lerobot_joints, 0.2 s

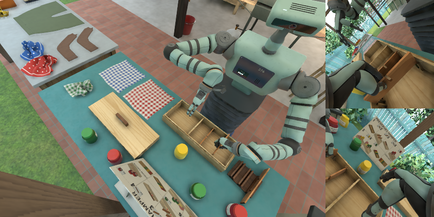R joints 78 54 -57 130 94 -121 127, 456 -105 980, 0 0 -100, 100 0 0, 81, tips 13 -10 103, 18 89 104, 3 90 105. L joints 44 33 -21 97 112 -106 -15, 478 110 865, -1 -7 -100, 3 100 -7, 0, tips 13 -32 103, 18 -44 105, 3 -44 105. Torso joints 218. Base. Camera 934 40 1646, -44 -33 -83, -68 73 7
{"right_j1.pos": 77.8, "right_j2.pos": 53.7, "right_j3.pos": -56.8, "right_j4.pos": 129.7, "right_j5.pos": 93.5, "right_j6.pos": -121.0, "right_j7.pos": 126.6, "right_grip.pos": 100, "right_thumb_x.pos": 12.6, "right_thumb_y.pos": -10.3, "right_thumb_z.pos": 103.3, "right_index_x.pos": 17.8, "right_index_y.pos": 89.0, "right_index_z.pos": 104.3, "right_middle_x.pos": 3.4, "right_middle_y.pos": 89.6, "right_middle_z.pos": 105.3, "left_j1.pos": 43.7, "left_j2.pos": 33.3, "left_j3.pos": -21.3, "left_j4.pos": 97.0, "left_j5.pos": 112.2, "left_j6.pos": -105.8, "left_j7.pos": -14.5, "left_grip.pos": 0, "left_thumb_x.pos": 12.7, "left_thumb_y.pos": -31.7, "left_thumb_z.pos": 103.5, "left_index_x.pos": 17.7, "left_index_y.pos": -43.5, "left_index_z.pos": 104.9, "left_middle_x.pos": 3.5, "left_middle_y.pos": -44.0, "left_middle_z.pos": 104.9, "t1.pos": 217.7, "forward.pos": 0.0, "left.pos": 0.0, "turn_left.pos": 0.0}

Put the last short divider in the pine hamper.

{"right_j1.pos": 77.7, "right_j2.pos": 53.7, "right_j3.pos": -56.8, "right_j4.pos": 129.7, "right_j5.pos": 93.4, "right_j6.pos": -121.0, "right_j7.pos": 126.6, "right_grip.pos": 100, "right_thumb_x.pos": 12.6, "right_thumb_y.pos": -10.3, "right_thumb_z.pos": 103.3, "right_index_x.pos": 17.8, "right_index_y.pos": 89.0, "right_index_z.pos": 104.3, "right_middle_x.pos": 3.4, "right_middle_y.pos": 89.6, "right_middle_z.pos": 105.3, "left_j1.pos": 43.2, "left_j2.pos": 32.8, "left_j3.pos": -21.0, "left_j4.pos": 96.9, "left_j5.pos": 111.8, "left_j6.pos": -106.1, "left_j7.pos": -14.9, "left_grip.pos": 0, "left_thumb_x.pos": 16.8, "left_thumb_y.pos": -63.9, "left_thumb_z.pos": 84.4, "left_index_x.pos": 15.1, "left_index_y.pos": -20.6, "left_index_z.pos": 90.8, "left_middle_x.pos": 4.4, "left_middle_y.pos": -30.0, "left_middle_z.pos": 96.8, "t1.pos": 217.9, "forward.pos": 0.0, "left.pos": 0.0, "turn_left.pos": 0.0}
